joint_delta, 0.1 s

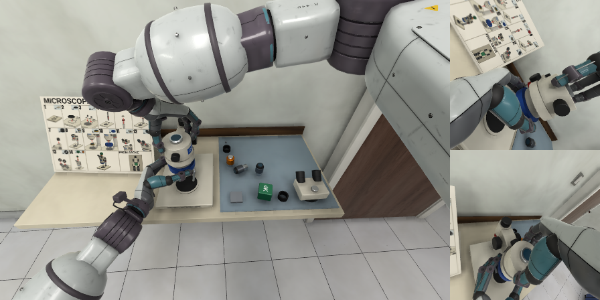R joints 134 7 -105 99 77 -103 138, 688 120 976, 1 0 -100, 65 -76 0, 80, tips 23 7 153, 34 107 155, 9 107 154. L joints 28 38 -22 123 -4 -23 135, 680 125 867, 52 -85 -2, -84 -52 16, 86, tips 20 -11 156, 34 -113 157, 9 -121 155. Torso joints 394. Base. Head -3 43. Camera 233 -4 1350, 73 -4 -68, -5 -100 0

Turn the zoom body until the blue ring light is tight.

R500500501499502499499485t500511500i499494500m500495500 L501500499500501498500485t502491501i499508501m500501500 B500500500
